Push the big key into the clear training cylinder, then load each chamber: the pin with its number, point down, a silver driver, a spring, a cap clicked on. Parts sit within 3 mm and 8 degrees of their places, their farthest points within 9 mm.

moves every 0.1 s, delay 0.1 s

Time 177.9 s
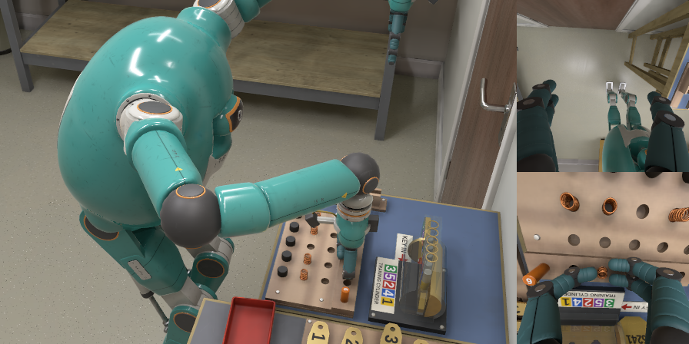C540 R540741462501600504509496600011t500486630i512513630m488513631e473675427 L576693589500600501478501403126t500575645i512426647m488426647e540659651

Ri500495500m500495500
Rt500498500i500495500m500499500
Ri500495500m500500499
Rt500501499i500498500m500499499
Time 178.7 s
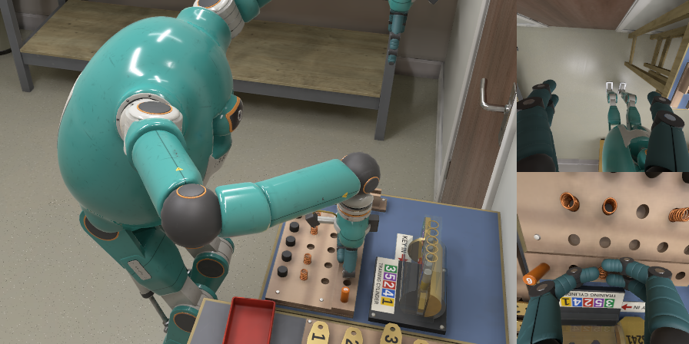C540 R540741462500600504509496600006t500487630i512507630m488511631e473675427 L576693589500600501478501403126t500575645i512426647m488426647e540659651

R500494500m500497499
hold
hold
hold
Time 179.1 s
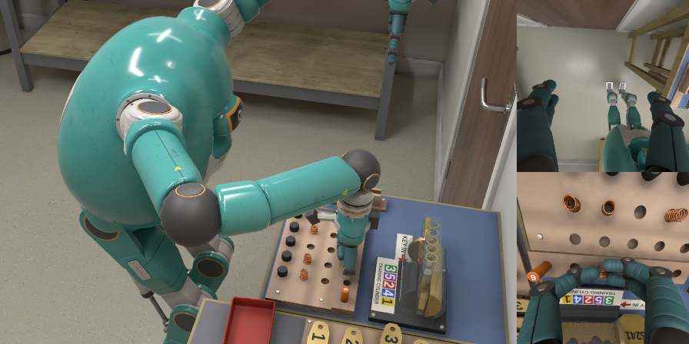C540 R540740462500600504509496600006t500487630i512507630m488511631e473674427 L576693589500600501478501403126t500575645i512426647m488426647e540659651

R500494500
R500486500
R502476499
R505468499
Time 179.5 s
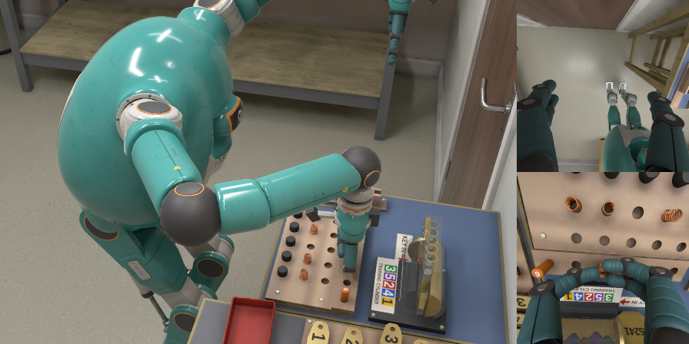C540 R540736462501600504509496600006t500487630i512507630m488511631e473673427 L576693589500600501478501403126t500575645i512426647m488426647e540659651

R511460499
R517454500
R524453499e521486513
R530456498
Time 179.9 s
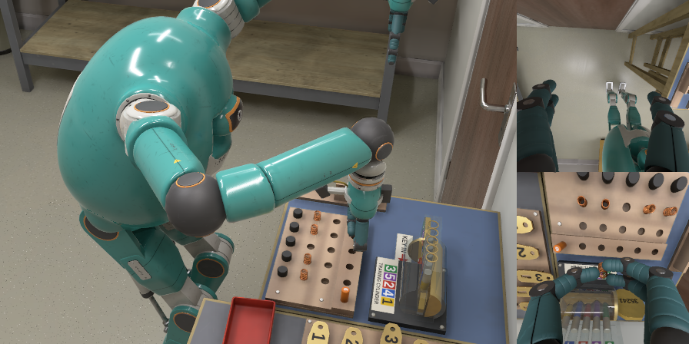C540 R545718462501600504509496600006t500487630i512507630m488511631e479668431 L576693589500600501478501403126t500575645i512426647m488426647e540658651

R537462498
R542469498
R544479498
R542489498
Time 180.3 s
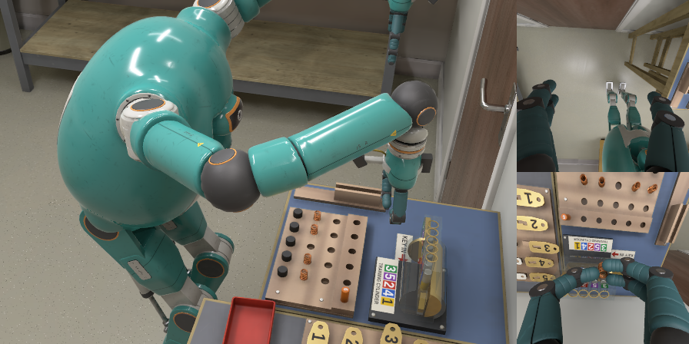C540 R562702460500600504509496600006t500487630i512507630m488511631e495665441 L576693589500600501478501403126t500575645i512426647m488426647e540658651

R531503498
R518512498
R508512498e502503502
R503506499e499500500
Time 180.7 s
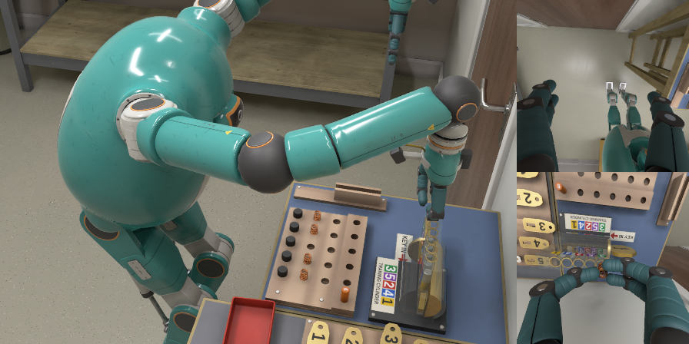C540 R573704460500600504509496600006t500487630i512507630m488511631e502666447 L576693589500600501478501403126t500575645i512426647m488426647e540659651

R500501500e499500499
Re498500499
hold
R500502500
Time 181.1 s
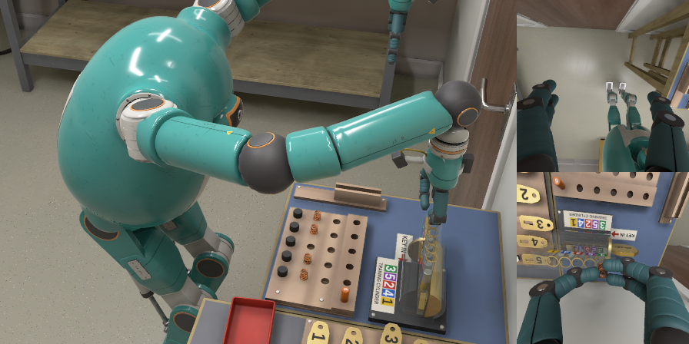C540 R573705460501600504509496600006t500487630i512507630m488511631e502666447 L576693589500600501478501403126t500575645i512426647m488426647e540659651

hold
R500500500
hold
R500503500
R500505500
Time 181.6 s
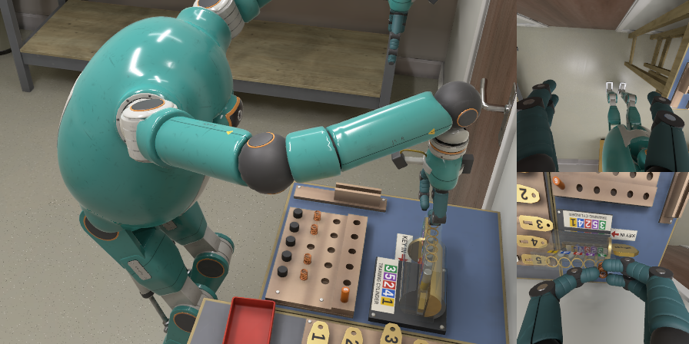C540 R573705460501600504509496600006t500487630i512507630m488511631e502666447 L576693589500600501478501403126t500575645i512426647m488426647e540659651

R500506499
R500505499
R500506500
R500506501
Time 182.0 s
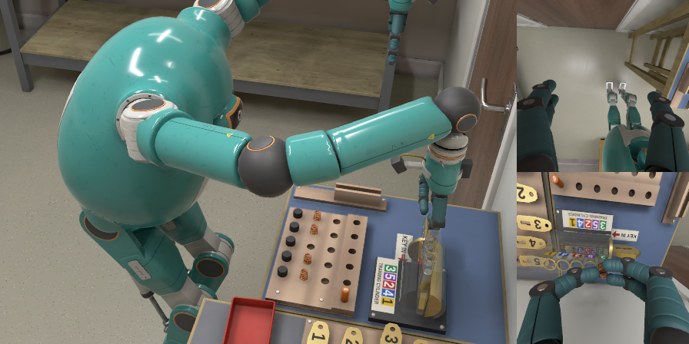C540 R573708460501600504509496600006t500487630i512507630m488511631e501667446 L576693589500600501478501403126t500575645i512426647m488426647e540659651

R500506500
R500505500
hold
R500501500
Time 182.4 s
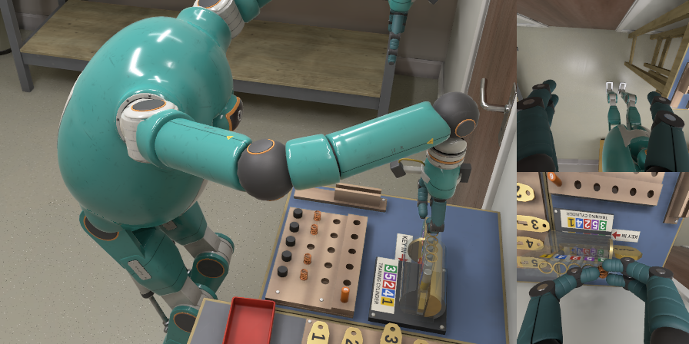C540 R573710460501600504509496600006t500487630i512507630m488511631e501668446 L576693589500600501478501403126t500575645i512426647m488426647e540659651

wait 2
Rt500501500m500498499
Rt500499500m500499500
Rt500498500i500502500m500502500
Rt500497500i500503500m500503500
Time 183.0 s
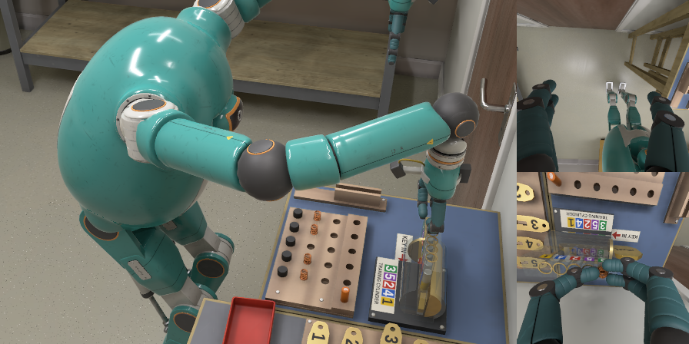C540 R573710460501600504509496600006t500486630i512507630m488511631e501668446 L576693589500600501478501403126t500575645i512426647m488426647e540659651

Rt500495500i500508501m500506500
Ri500508501
hold
hold
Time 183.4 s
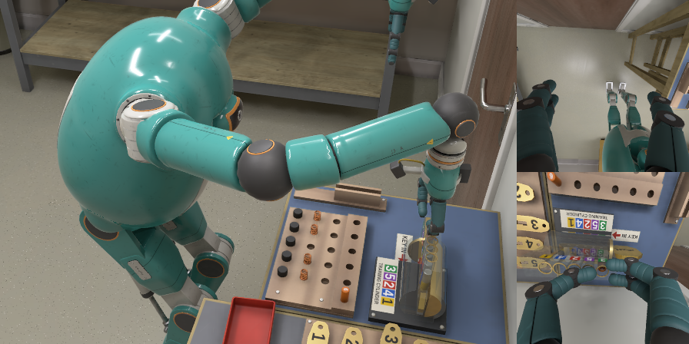C540 R573710460501600504509496600017t500482630i512514630m488516631e501668446 L576693589500600501478501403126t500575645i512426647m488426647e540659651

hold
Ri500501500
R500497500t500501500
R499492500
R497486501
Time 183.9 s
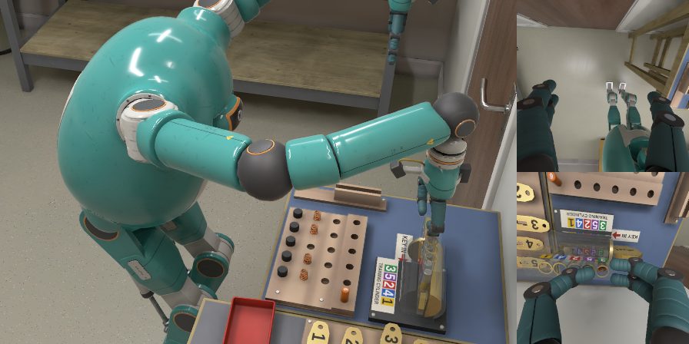C540 R573709460500600504509496600019t500482630i512517631m488517631e501667446 L576693589500600501478501403126t500575645i512426647m488426647e540659651

R493481502
R490481502
R489487502
R491494501
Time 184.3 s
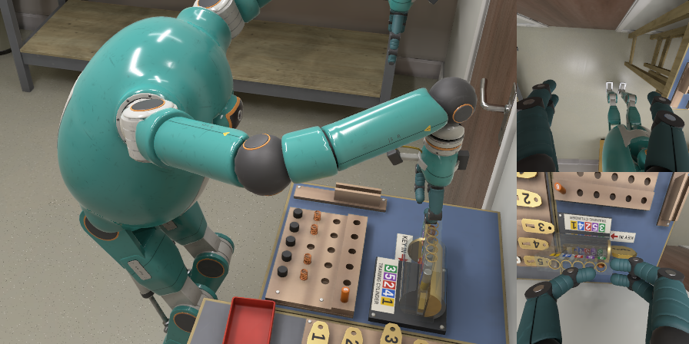C540 R569701460501600504509496600018t500482630i512517631m488517631e499665445 L576693589500600501478501403126t500575645i512426647m488426647e540659651

R496498501
hold
hold
Rt500498502i500502502m500502502
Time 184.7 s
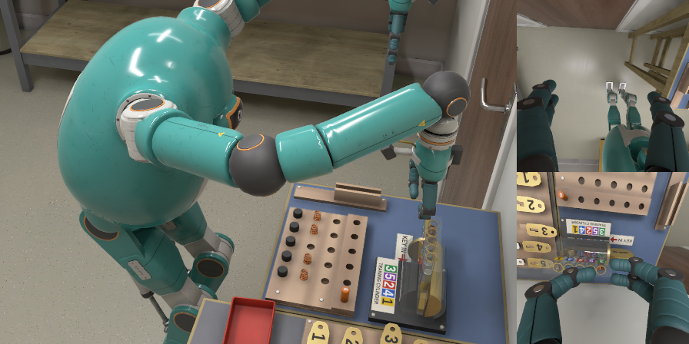C540 R568701461501600504509496600018t500482630i512517631m488517631e498664444 L576693589500600501478501403126t500575645i512426647m488426647e540659651

Rt500486511i500514511m500514510
Rt500468517i500535518m500535517
Rt500450514i500545515m500545514
Ri500540507m500540507
Rt500474500i500524500m500524500
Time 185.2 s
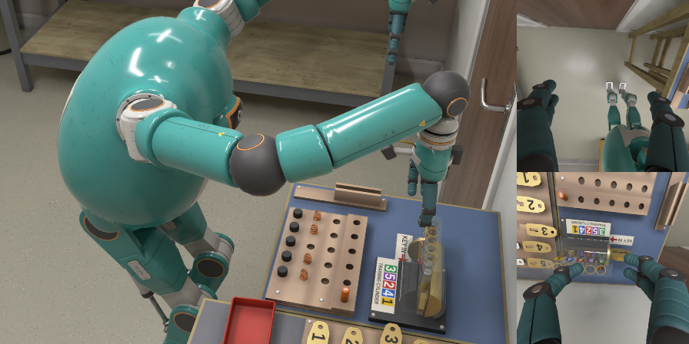C540 R568701461501600504509496600092t500445648i512553649m488553649e498664444 L576693589500600501478501403126t500575645i512426647m488426647e540659651

Rt500487497i500515497m500515498
hold
hold
hold
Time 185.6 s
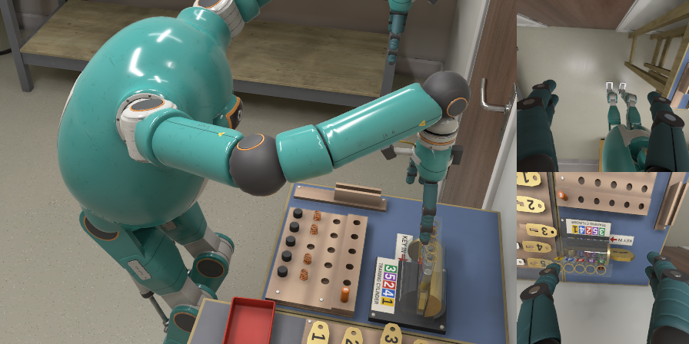C540 R568701461501600504509496600126t500426646i512573647m488574647e498664444 L576693589500600501478501403126t500575645i512426647m488426647e540659651

R493500503t500511500i500492500m500491500
R485500506t500513500i500488500m500488500e487497491
R479501510500499500500t500512500i500488500m500489500e484496489
R475501514500498500500t500508499i500489499m500490499
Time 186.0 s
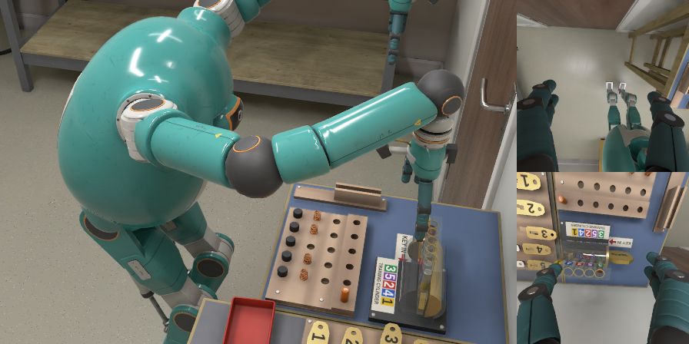C540 R564701463501600504509496600112t500436646i512565647m488565647e494664441 L576693589500600501478501403126t500575645i512426647m488426647e540659651

R474503518499498500500t500506500i500489500m500490500
R475504519499497500500t500506500i500488500m500489500
R476505520500497501500t500506500i500488500m500489500
R476506519500497501500t500506500i500488500m500489500
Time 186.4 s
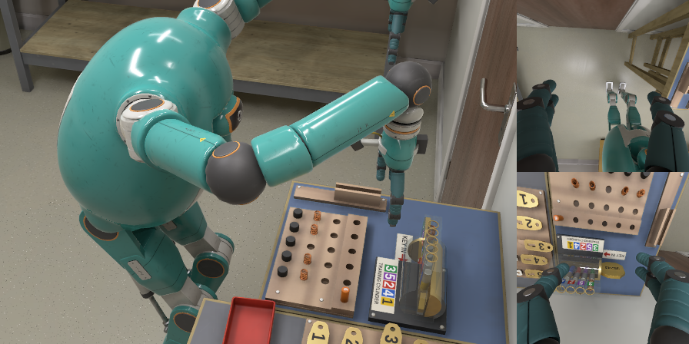C540 R554702470501600502505498600092t500443646i512552647m488553647e488663437 L576693589500600501478501403126t500575645i512426647m488426647e540659651

R477508519t500507500i500488500m500489500
R478509520499498500500t500508500i500488500m500489500
R479510521499497500500t500508500i500488500m500488500e493497497
R479512520499497500500t500509500i500488500m500488500
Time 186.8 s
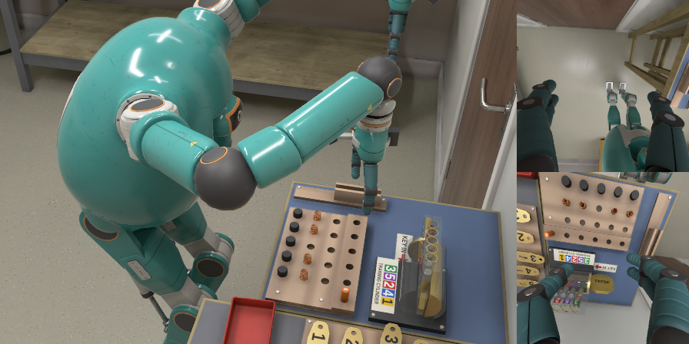C540 R544706479501600501501499600071t500451646i512538647m488541647e485663435 L576693589500600501478501403126t500575645i512426647m488426647e540659651

R480514519500497500500t500509500i500488500m500488500
R481518518500497501500t500509500i500488500m500488500
R483519518500497501500t500512500i500488500m500487500
R484521517499497500500t500512500i500489500m500487500
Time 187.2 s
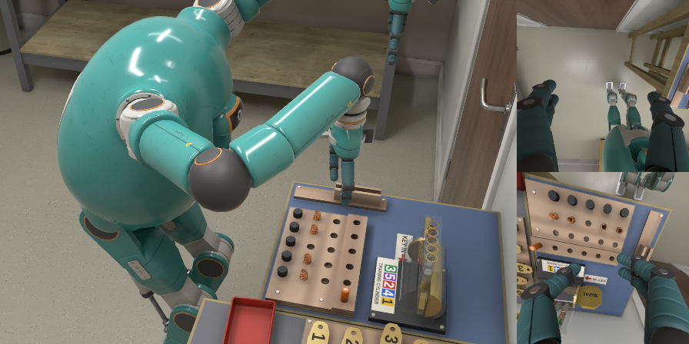C540 R536712487500600500497500600047t500462646i512524647m488527647e484664435 L576693589500600501478501403126t500575645i512426647m488426647e540659651

R486523515499497500500t500512500i500495500m500494500
R488525513t500513500i500496500m500494500
R491528510500498501500t500513500
R493529507t500502499i500496499m500495499e504508499
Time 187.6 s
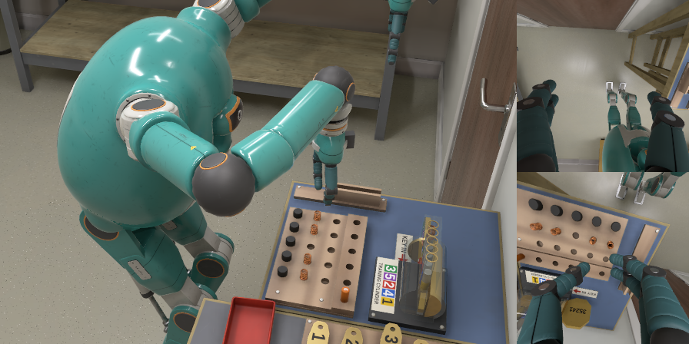C540 R530723493500600499493501600024t500476646i512517647m488518647e486667435 L576693589500600501478501403126t500575645i512426647m488426647e540658651

R496527504500499500500t500503500i500499500m500499500e504506501
R498523502t500503500
R499514501t500504500m500501500
R500506500
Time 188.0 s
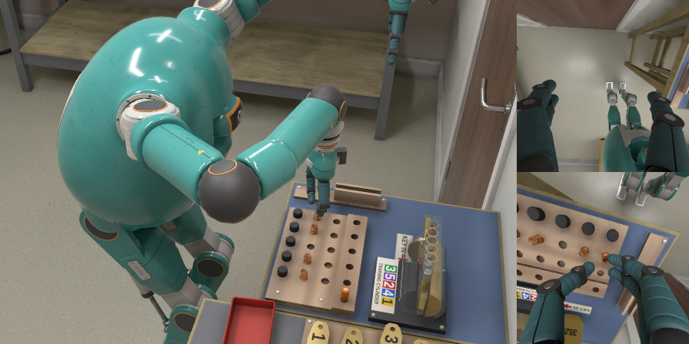C540 R528734495500600498492502600017t500482646i512515647m488515647e487670434 L576693589500600501478501403126t500575645i512426647m488426647e540659651

hold
hold
hold
R500505500
R500510501m500499500
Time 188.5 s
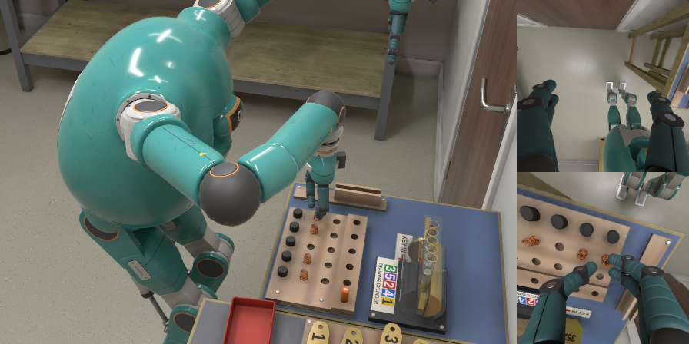C540 R529734495500600498492502600016t500483645i512515647m488516647e487671434 L576693589500600501478501403126t500575645i512426647m488426647e540659651

R500512501t500504499i500497499m500497499
R500510500t500503500i500496500m500496500
R500507500t500505500i500495500m500495500
Ri500496500m500496500
